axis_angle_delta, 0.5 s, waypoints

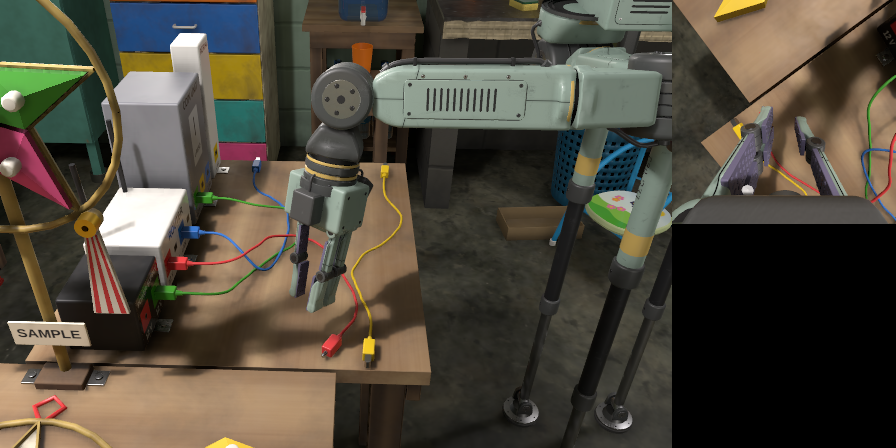R 633 410 887, 16 22 -96, 81 -58 0, 26. Base. Camera 579 1016 1387, 3 -83 -55, -100 -4 0

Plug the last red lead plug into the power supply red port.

position: -3.4 0.9 -2.8; rotation: 0.00 0.02 1.00 7.3
base: 0.0 0.0 0.0
